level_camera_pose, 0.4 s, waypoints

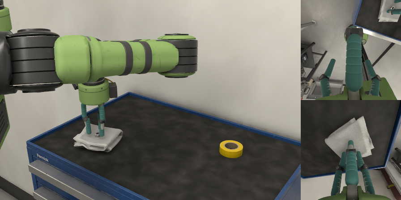R -163 514 962, 0 100 0, -32 0 -95, 33. L -393 310 937, 0 100 0, 99 0 13, 102. Camera 1517, -1 41 91, 100 2 0
R459629490500600500468500405033 L402578484500600500599500513102

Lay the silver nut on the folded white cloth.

R458614488500600500468500405054
